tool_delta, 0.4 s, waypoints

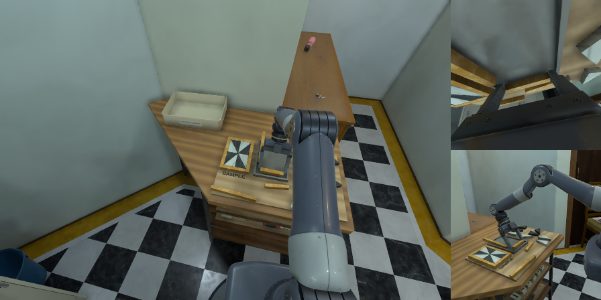R 201 708 512, -15 82 -55, 96 -1 -27, 96. Base. Camera 750, 0 76 65, 100 0 0

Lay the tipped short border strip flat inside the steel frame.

R488500488501516500489 B500500500
